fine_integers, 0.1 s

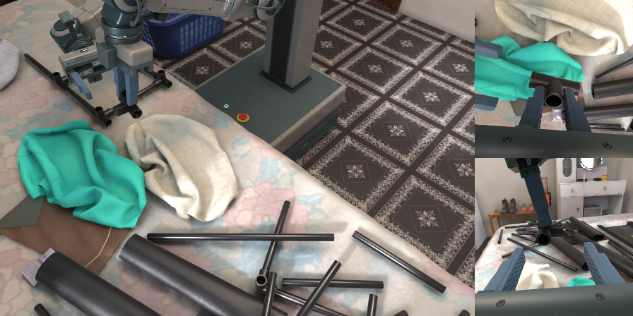R 670 93 227, 17 98 -4, 98 -17 4, 72. L 668 178 254, 20 1 -98, -2 100 0, 23. Camera 915 725 744, -45 -44 -78, -70 71 0
66988,9311,22659,-13510,-11858,-13417,7200,66820,17832,25358,-338,29358,53,2294

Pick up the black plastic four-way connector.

67200,9030,23053,-13521,-11114,-13518,7200,67247,15640,26017,46,29370,14,48
